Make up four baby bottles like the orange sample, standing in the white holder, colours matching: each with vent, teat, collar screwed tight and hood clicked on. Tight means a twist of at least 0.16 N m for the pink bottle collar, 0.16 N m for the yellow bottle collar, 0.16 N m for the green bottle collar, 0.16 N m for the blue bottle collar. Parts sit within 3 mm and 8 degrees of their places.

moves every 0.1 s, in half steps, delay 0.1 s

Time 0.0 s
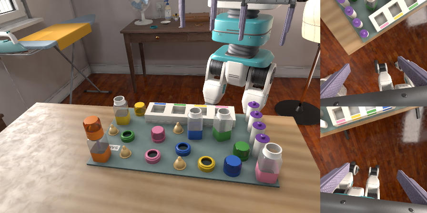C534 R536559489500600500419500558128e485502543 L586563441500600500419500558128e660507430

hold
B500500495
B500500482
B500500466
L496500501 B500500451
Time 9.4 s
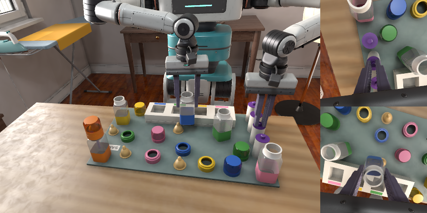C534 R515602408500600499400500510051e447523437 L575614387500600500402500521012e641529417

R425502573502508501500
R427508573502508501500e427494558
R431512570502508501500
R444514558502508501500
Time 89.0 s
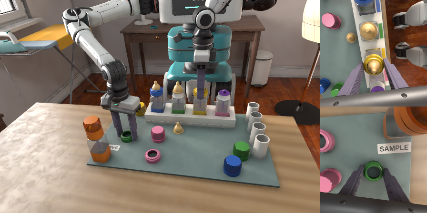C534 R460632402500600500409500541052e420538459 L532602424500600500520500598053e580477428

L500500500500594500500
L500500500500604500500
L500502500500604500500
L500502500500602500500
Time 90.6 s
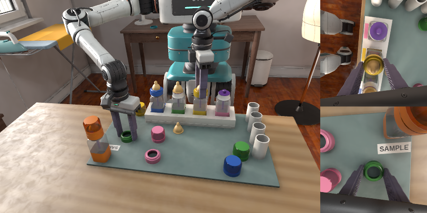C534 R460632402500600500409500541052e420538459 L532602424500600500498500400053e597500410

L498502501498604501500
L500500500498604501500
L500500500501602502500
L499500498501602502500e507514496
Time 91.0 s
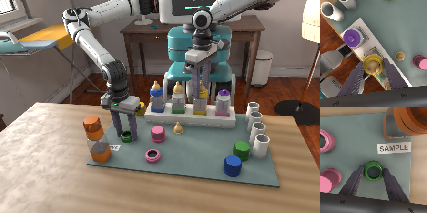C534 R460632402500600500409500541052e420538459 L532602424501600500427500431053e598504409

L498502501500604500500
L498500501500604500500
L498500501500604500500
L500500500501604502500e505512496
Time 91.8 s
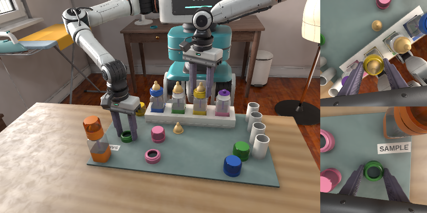C534 R460632402500600500409500541052e420538459 L532603424500600500431500572053e600511407

L500500500500596500500
L500500500500582500500
L500500500500564500500
L500500500500546500500
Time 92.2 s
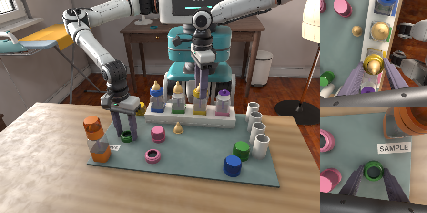C534 R461632402500600500409500541052e420538459 L532603424500600500494500600053e601513406

L500500500500530500500
hold
L500500500500506500500
hold
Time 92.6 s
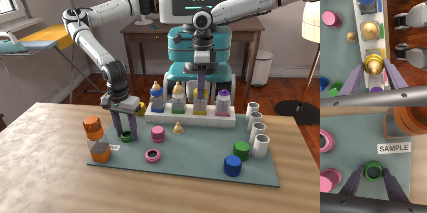C534 R460632402500600500409500541052e420538459 L532603424500600500516500599053e602514406

hold
R502478501500498500500 L500500500500504500513
R505452503500494500500
R515428508502484499500
R527414515502474499500
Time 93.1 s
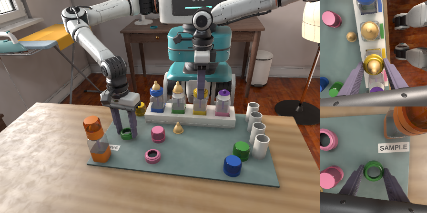C534 R461627402500600499408500539052e419536460 L532603424500600500516500599053e602514406

R541414521501462502500
R551420527501450502500 L500496500
R561430532502442499500e511460488 L500476500
R566440535502438499500e516466483 L501450498e513500501
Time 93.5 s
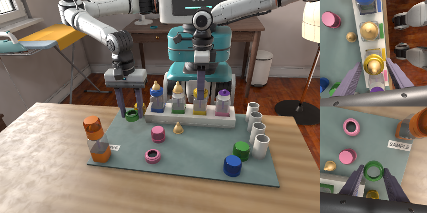C534 R469609406499600499401500512052e419528460 L532602424500600500518500598066e602514406

R569448537502434499500e519476480 L503428489500494500500e521498500
R570454534502434499500e523478477 L506422471500484500500e524482505
R569456537500434500500 L514450440500466500500
R569456537500434500500 L519490415502450499500
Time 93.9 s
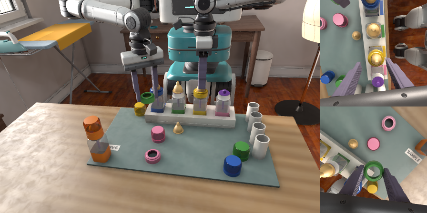C534 R484597414500600500407500463052e423522456 L532588421500600500512500599066e606511407

R570458534502434499500 L521522405501444498500
R570462534502434499500 L521538405499446498500
R569468537502436499500 L521544407498446501500
R564478536500440500500e541484469 L521542405498446501500
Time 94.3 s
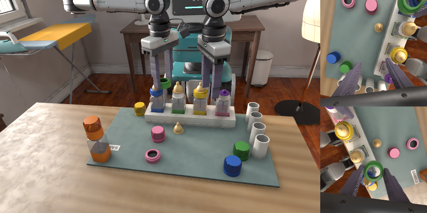C534 R499587422499600500437499423052e430517450 L537591401500600501473499596066e611514407

R549500526500454500500e531494477 L521542405498446501500
R532518516501470498500e520506484 L519542405498446501503
R515518508501486498500 L519544407498448499500
L519544407498448499500
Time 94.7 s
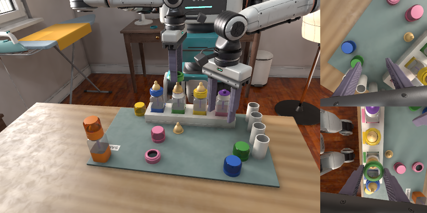C534 R510587428499600500468500405052e437516444 L541600381500600501437499577066e611520406

L518552412498450501500
R499500498500500500500 L515560423498456501500
L510558449498470501500
L505548474498486501500
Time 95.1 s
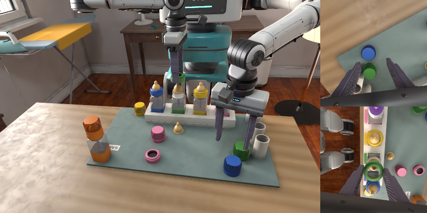C534 R511587428500600500470500405052e437516444 L546611362500600501413500549069e605528404

L501528489498496501500
L499510496
hold
hold
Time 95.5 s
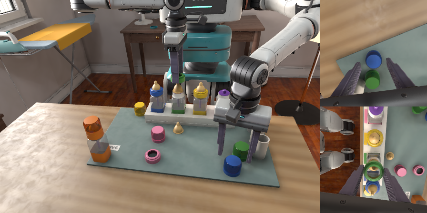C534 R511588428500600500470500405052e437516444 L546618358500600501410499543069e603532404

L500500500
hold
R500510500 L500512500
R498532501 L500530500
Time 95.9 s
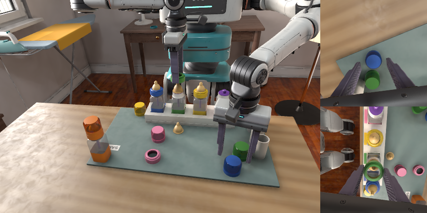C534 R511588428500600500470500405052e437516444 L546618358500600500410500543069e603532404

R498546501 L500546500
R500548500 L498552501
R500542500 L500540500
R500538500 L500518500
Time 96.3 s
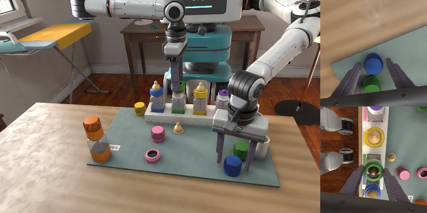C534 R511597428500600500470500405052e437521443 L546628358500600501410500543069e601537404

R500526500
R500512500 L500500500
hold
hold
R500504500500544500500 L500502500500500500460
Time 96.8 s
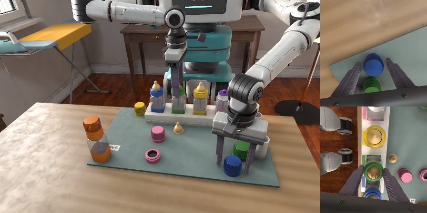C534 R511601428500600500470500405052e437524443 L546629358500600500410500543069e601538404

R500504500500588500500 L500502500500500500460
R500504500500606500500e502496499 L500502500500500500460
R500504500500608500500
R500504500500606500500 L499500498500498500460
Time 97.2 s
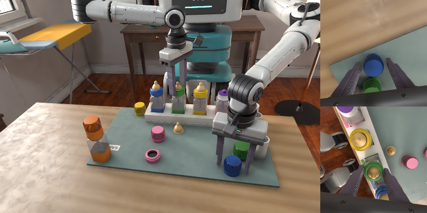C534 R511601428500600500426500432052e438524443 L546629358500600500410500543067e601539404

R500504500500606500500 L499500498500500500490
R500502500500608500500e502494499 L498500501500500500490
R500502500500608500500 L498500501500500500490
R500502500500606500500 L500500500500500500490
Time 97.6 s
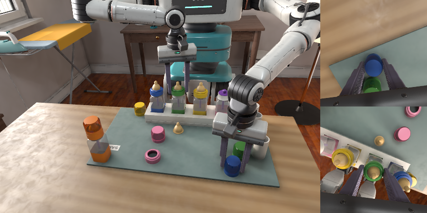C534 R511601428500600500400500506052e438523443 L546629358500600500410500543046e601539404

R500502500500606500500 L500500500500500500490
R502502499500606500500
R502502499500606500500e502492499
R500502500500606500500 Le498492499
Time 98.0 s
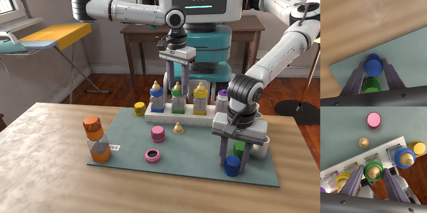C534 R511601428500600500435500576052e438523442 L546629358500600500410500543046e601539404

R500502500499606498500
R500502500499606498500
R500502500500606500500
R500502500500606500500
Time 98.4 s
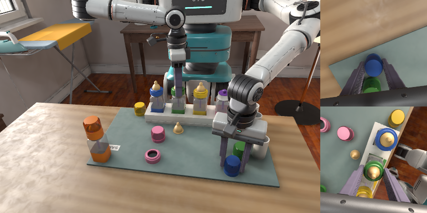C534 R511601428500600500508500600052e438522443 L546629358500600500410500543046e600538404

R500502500499606498500e501492502
R500502500499606498500
R500502500500606500500
R500502500500606500500
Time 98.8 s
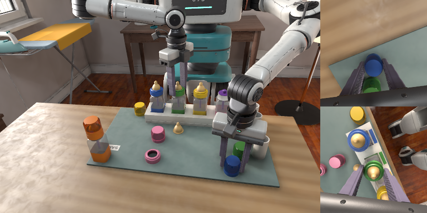C534 R511601428500600500577500564052e438521443 L546629358500600500410500543046e600538404

R500502500499606498500
R500502500499606498500
R500502500500606500500e502492499
R500502500500606500500
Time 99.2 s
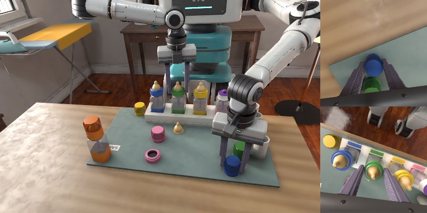C534 R511602428500600500599500489052e438521443 L546629358500600500410500543046e600538404

R500502500500606500500
R500502500499606498500
R500502500499602498500
R500502500500578500500e502492499
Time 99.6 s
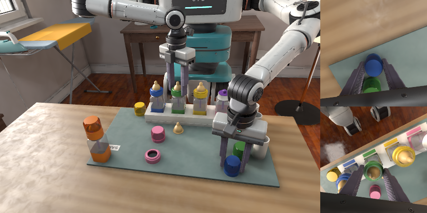C534 R511602428500600500561500421052e438520443 L546629358500600500410500543046e600538404

R500502500500554500500
R500502500500542500500
R500500500500540500500
R503502503500538500500e520440503
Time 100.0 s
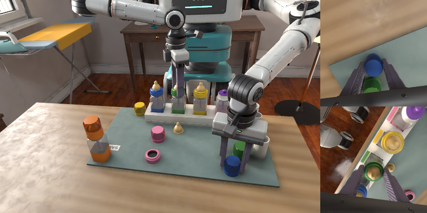C534 R511602428500600500518500402052e439518443 L546629358500600500410500543046e600537404

R512504511504528499500e559366508
R506502507502522499500e597326526
R496502499500522500500e588366531
R493502498500520500500e556432521
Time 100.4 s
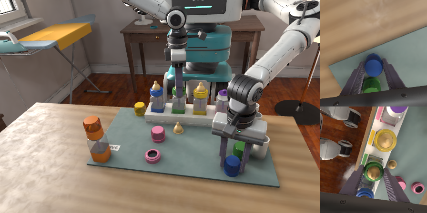C534 R512602428500600500495500400052e450494446 L546629358500600500410500543046e600537404

R496502499500516500500e541460513
R498502501501516502500e548460513
R500502500501516502500e552462514
R500500500501516502500e546468514
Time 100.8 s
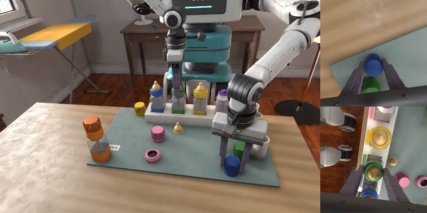C534 R511602428501600500481500402052e461482450 L546629358500600500410500543046e600537404

R500500500500518500500e541474513
R500502500500518500500e539478512
R500500500499516502500e534482511
R500500500499516502500e534484511
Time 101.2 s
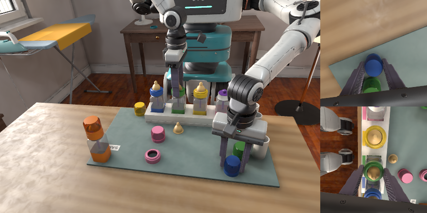C534 R511602428501600500468500405052e469476453 L546629358500600500410500543046e600537404

R498502499500514500500e527488509
hold
hold
R500500500
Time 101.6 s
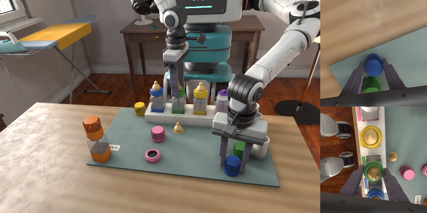C534 R511602428501600500460500409052e474474454 L546629358500600500410500543046e600537404

hold
R500500500499500502513
hold
hold
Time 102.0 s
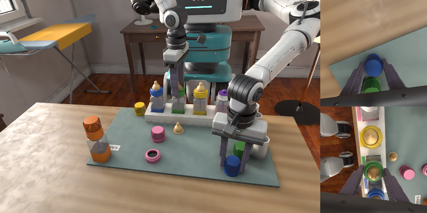C534 R511602428500600500460500409052e475474455 L546629358500600500410500543046e600537404

hold
hold
hold
R500500500500474500500
R500500500500430500500
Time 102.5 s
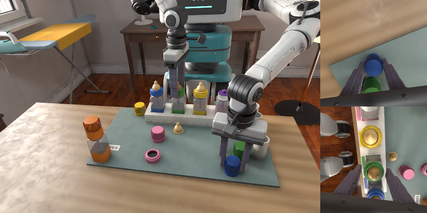C534 R511602428500600500459500409065e475474455 L546629358500600500410500543046e600537404

R500500500500400500500
R500502500500390500500
R500502500500390500500
R500500500500390500500
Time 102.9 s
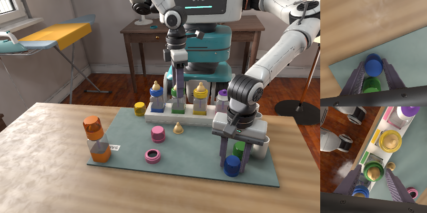C534 R511602428500600500524500403065e467478452 L546629358500600500410500543046e600537404

R500498500500390500500
R500500500500390500500
R499500498500390500500
R500500500500392500500
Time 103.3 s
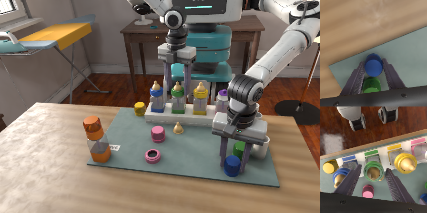C534 R511602428500600500588500453065e457485448 L546629358500600500410500543046e600537404

R500500500500392500500
R500502500500390500500
R502500499500390500500e481524493
R502500499500390500500
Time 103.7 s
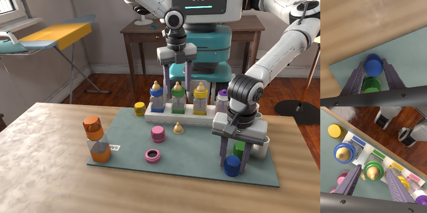C534 R511602428500600500594500533065e451492446 L546629358500600500410500543046e600537404

R500500500500390500500
R498500501500390500500e484520496
R500500500499390498500
R500500500500390500500
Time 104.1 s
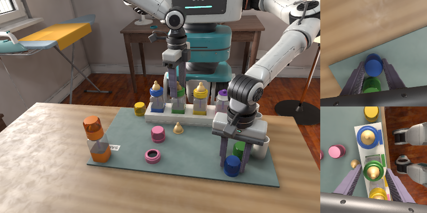C534 R511602428500600500539500592065e448497445 L546629358500600500410500543046e600537404

R500500500500390500500e491516498
R500500500500390500500
R500500500500390500500
R500502500500388500500
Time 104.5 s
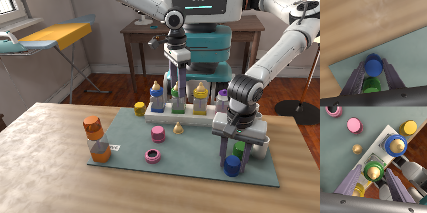C534 R511602428500600500458500591065e445501445 L546629358500600500410500543046e600538404

R502500499500388500500e495514497
R500500500501390502500
R500500500500390500500
R500500500500390500500e493512498
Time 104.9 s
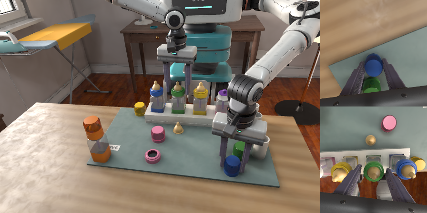C534 R511602428500600500404500529065e443505444 L546629358500600500410500543046e600538404

R500500500500390500500
R500500500498390501500
R500500500500390500500e496510499
R500500500500390500500
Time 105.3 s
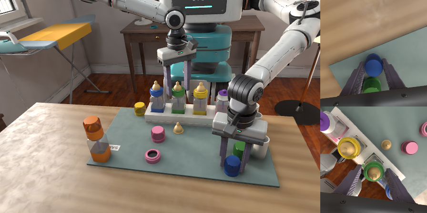C534 R511602428500600500414500449065e442509443 L546629358500600500410500543046e600537404

R500500500500414500500
R500500500500458500500
hold
R500500500
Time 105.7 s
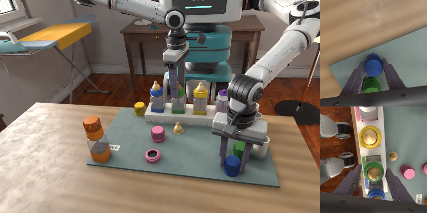C534 R511602428500600500458500409065e441511443 L546629358500600500410500543046e600537404

R500500500498502501460
R500500500498502501460
R500500500500500500460
R500500500502500499460
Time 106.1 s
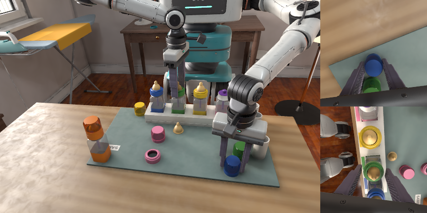C534 R511602428500600499458499409053e441510443 L546629358500600500410500543046e600537404

R500500500500500500490
R500500500500500500490
R500502500500524500490
R500502500500566500500e506490500
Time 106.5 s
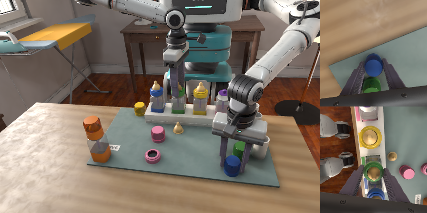C534 R511602428500600500458500409052e441510443 L546629358500600500410500543046e600537404

R500502500500594500500
R500502500502602499500
R500502500502602499500e506488500
R501502502500604500500
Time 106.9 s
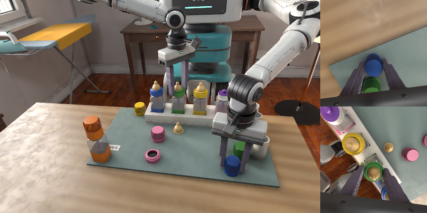C534 R511602428500600500413500450052e442509443 L546629358500600500410500543046e600538404

R501502502500604500500
R500502500502604499500e504490501
R500502500501604498500
R501502502499604498500
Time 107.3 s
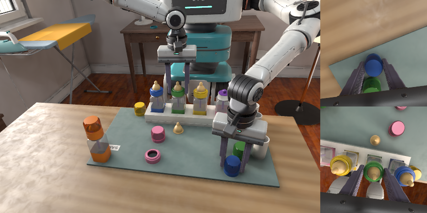C534 R511602428499600500403499526052e443505444 L546629358500600500410500543046e600537404

R501502502500604500500e507486502
R502502499500604500500
R502502499499604498500e509482504
R500502500499602498500
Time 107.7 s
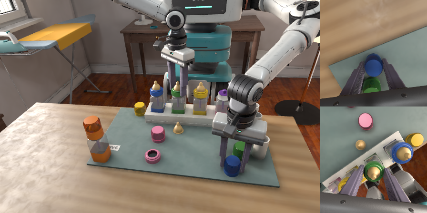C534 R511602428499600500450499587052e445502444 L546629358500600500410500543046e600537404

R500502500499602498500
R502502499500604500500e511482503
R502502499500604500500
R500502500500604500500
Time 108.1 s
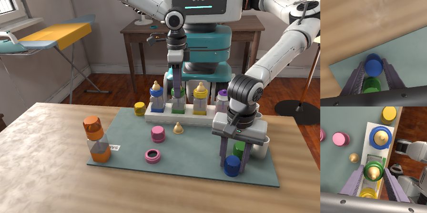C534 R511602428500600501525499597052e447499445 L546629358500600500410500543046e600538404

R500502500500604500500e516478504
R500502500500604500500
R500502500498604501500
R500502500500604500500
